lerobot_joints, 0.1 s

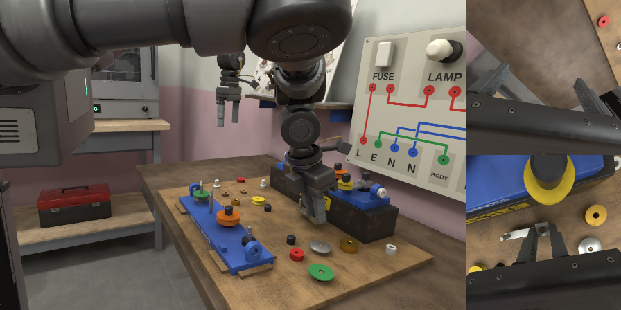R joints 101 28 -116 97 -60 -10 -29, 616 -213 45, 34 3 -94, 13 -99 1, 21. L joints 124 28 -127 99 -66 27 117, 547 261 175, 0 0 -100, -64 -77 0, 110. Torso joints 717. Camera 271 -692 316, 29 92 -26, 96 -29 5
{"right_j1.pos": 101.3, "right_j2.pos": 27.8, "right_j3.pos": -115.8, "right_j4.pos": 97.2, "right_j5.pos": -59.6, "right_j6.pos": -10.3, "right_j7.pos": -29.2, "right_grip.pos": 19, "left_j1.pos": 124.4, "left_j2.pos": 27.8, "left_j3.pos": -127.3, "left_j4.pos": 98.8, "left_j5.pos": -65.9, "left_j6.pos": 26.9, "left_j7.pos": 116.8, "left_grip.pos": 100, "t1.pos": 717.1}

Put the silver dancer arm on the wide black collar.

{"right_j1.pos": 103.7, "right_j2.pos": 31.7, "right_j3.pos": -116.0, "right_j4.pos": 102.0, "right_j5.pos": -59.1, "right_j6.pos": -6.9, "right_j7.pos": -39.4, "right_grip.pos": 0, "left_j1.pos": 124.4, "left_j2.pos": 27.7, "left_j3.pos": -127.2, "left_j4.pos": 98.9, "left_j5.pos": -66.0, "left_j6.pos": 26.9, "left_j7.pos": 116.9, "left_grip.pos": 100, "t1.pos": 717.1}
